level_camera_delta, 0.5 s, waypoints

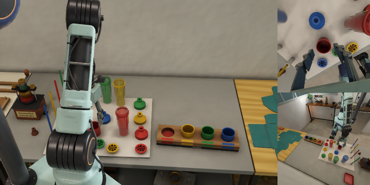R -229 956 984, 0 100 -1, 92 -1 -40, 67. Base. Camera 1058, -2 64 77, 100 3 0

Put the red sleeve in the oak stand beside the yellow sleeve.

R501546501501500500500
